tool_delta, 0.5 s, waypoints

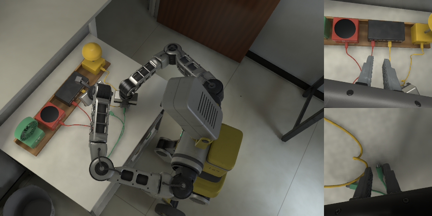R -15 1487 668, -4 100 1, 100 4 -7, 23. L -183 1271 616, -40 85 34, 66 1 75, 19. Base. Camera 1516, 11 91 41, 99 -12 0

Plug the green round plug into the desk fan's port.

R500501516 L500500500 B500500500
